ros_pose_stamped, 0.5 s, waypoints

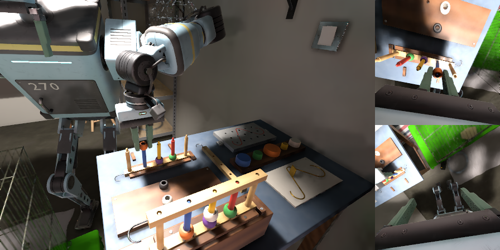R 362 47 1080, 0 0 -100, 0 -100 0, 110. L 437 312 853, 0 0 -100, 28 -96 0, 24. Base. Camera 867 341 1153, -85 19 -48, 18 98 5
right_pose: {position: {x: 0.3624, y: 0.0473, z: 1.0802}, orientation: {x: -1.000, y: 0.000, z: 0.000, w: 0.000}}
right_gripper: {position: 0.1100}
left_pose: {position: {x: 0.4369, y: 0.3116, z: 0.8530}, orientation: {x: -0.990, y: -0.140, z: -0.001, w: 0.002}}
left_gripper: {position: 0.0239}
base: {forward: 0.0000, left: 0.0000, turn_left: 0.000}

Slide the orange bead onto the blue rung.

left_pose: {position: {x: 0.4370, y: 0.3115, z: 0.8423}, orientation: {x: -0.990, y: -0.142, z: 0.000, w: 0.000}}
left_gripper: {position: 0.0210}
base: {forward: -0.0003, left: 0.0000, turn_left: 0.001}
